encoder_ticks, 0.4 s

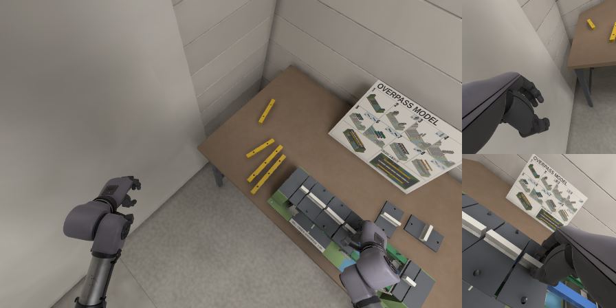R joints -46 27 113 -22 -48 81, 232 -438 130, 6 1 -100, 72 -70 4, 10, tips 14 32 124, 21 57 126, 5 57 126, -12 43 56, -28 40 51. L joints -25 21 128 11 -65 14, 350 331 207, -1 0 -100, -100 0 1, 32, tips 15 -23 124, 23 -70 125, 5 -70 125, -11 -40 66, -27 -37 59. Torso joints 698. Base. Head 0 69. Camera 216 0 935, 36 0 -93, 0 -100 0
1529,2355,3338,1797,1504,2967,10,14,32,124,21,57,126,5,57,126,-12,43,56,-28,40,51,1765,2281,3501,2172,1309,2202,32,15,-23,124,23,-70,125,5,-70,125,-11,-40,66,-27,-37,59,698,0,0,2048,2047,2830

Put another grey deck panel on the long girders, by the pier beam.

1519,2370,3363,1804,1481,2978,31,15,22,124,22,70,126,5,70,126,-12,40,62,-28,39,55,1765,2281,3501,2172,1308,2201,32,15,-22,124,23,-70,125,5,-70,125,-12,-40,66,-27,-38,59,698,0,0,2048,2046,2830
